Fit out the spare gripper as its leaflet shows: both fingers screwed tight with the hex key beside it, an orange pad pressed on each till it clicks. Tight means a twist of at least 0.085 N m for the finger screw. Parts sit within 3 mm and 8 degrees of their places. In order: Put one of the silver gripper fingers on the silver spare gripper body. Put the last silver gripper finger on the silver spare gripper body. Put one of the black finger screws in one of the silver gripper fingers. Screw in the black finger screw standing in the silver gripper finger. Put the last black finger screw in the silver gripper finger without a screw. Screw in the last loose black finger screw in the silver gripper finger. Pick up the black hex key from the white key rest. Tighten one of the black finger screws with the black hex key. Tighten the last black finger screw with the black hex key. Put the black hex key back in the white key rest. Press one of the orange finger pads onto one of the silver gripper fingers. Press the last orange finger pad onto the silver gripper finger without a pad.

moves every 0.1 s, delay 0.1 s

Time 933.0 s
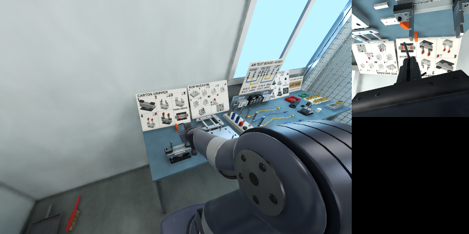C538 R515621374486563576407519468004e526527268

R523520511478492519500
R525522509473492517500
R527525505469491514500
R529528502465489511500
R530529501463488507500
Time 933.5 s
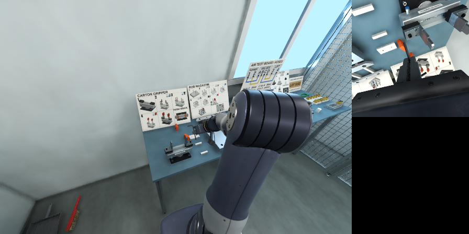C538 R529634378455583533415471457004e536532296

R533531500461489503500
R535531497462491499500
R530530495470494497500
R520529496481497497500
R509529498490498498500
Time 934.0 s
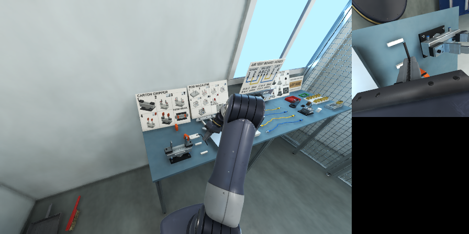C538 R545651377453585476420447471004e548553325

R502529499
R499528499
R499529498
R499524498
R500515499
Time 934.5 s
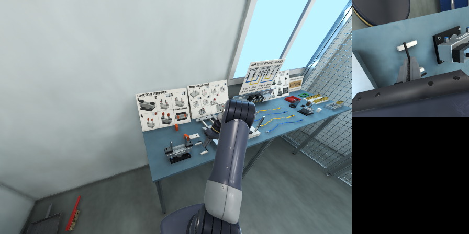C538 R545666376454584472420447472004e551561333

R500507500
hold
hold
R499502499
hold
R498503499
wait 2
R498503499501500500515
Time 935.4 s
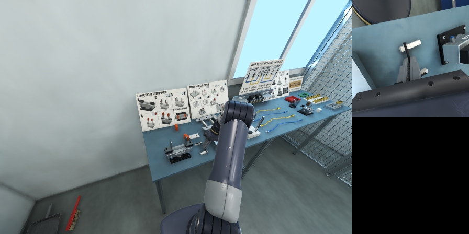C538 R545668377454584472420447472004e551562334

R498503499501500500509
R498503499500500500500
hold
R502498501
R505492503
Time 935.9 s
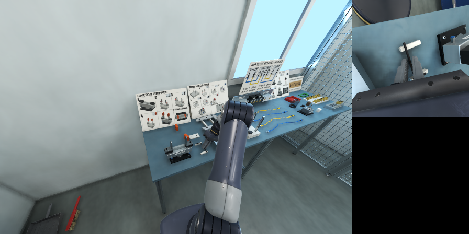C538 R545668377454584472420447472013e551562334

R505483503501500500540
R502474502502498500540
R495475503505490499540
R488484507511478499533
R482492511516468499500
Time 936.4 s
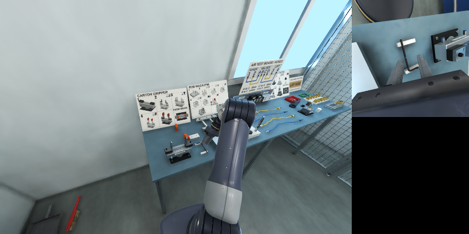C538 R544658379459587473425451455043e547557330

R479495514519462499500
R478496514518460499500
R479496514517459498500
R478496515516458498500
R478495515515458498500
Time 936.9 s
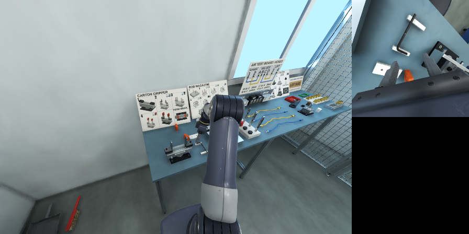C538 R533656388481596480481477405058e535553329

R478495515514459498500
R478495515513458497500
R478495515512459497500
R479495515511461497500
R483496512508467497500
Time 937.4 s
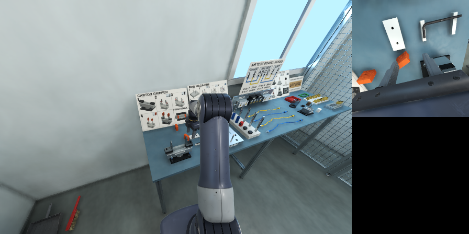C538 R521654397496600495554498416058e525550327

R488497508505478497500
R494498504503488499500
R498498501502495500500
R500499499
hold
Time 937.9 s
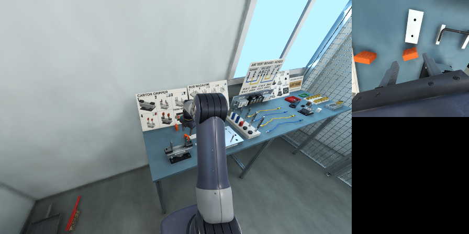C538 R517653399500600500572500430058e522550327

hold
hold
hold
R501499498
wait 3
R500503499
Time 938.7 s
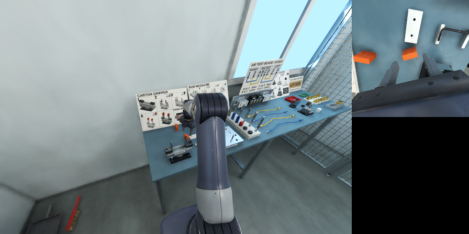C538 R517653399500600500571500430058e523550326

R500509500
R500517500500501500500
R501522500
R501522500
R501517500
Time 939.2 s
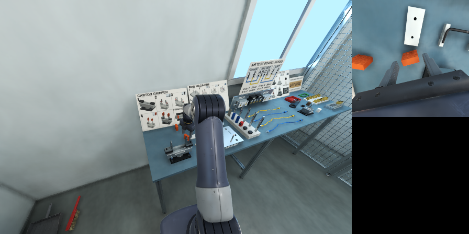C538 R517662399500600500571500429058e522554330

R500509499
hold
hold
hold
R501499499500500500460
R501500499500500500460
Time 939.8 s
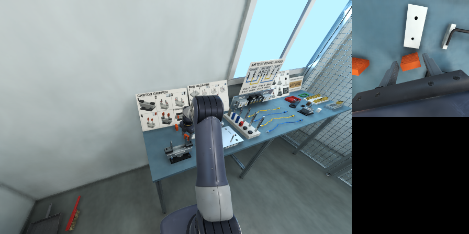C538 R517664399500600500571500429054e522555331

R500500499500500500460
R500499499500500500460
R500499499500500500490
R501499500500500500490
R501492500500500500490
R501480499
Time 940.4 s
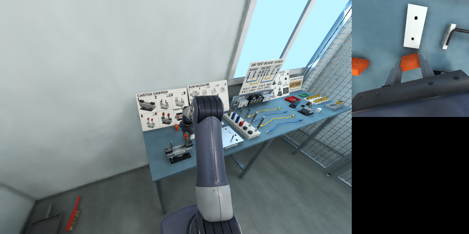C538 R517664399500600500571500429039e522554331

R500465494500502500500
R499453487500505500500
R498447477500510500500
R498448467500515500500
R498451461500518500500
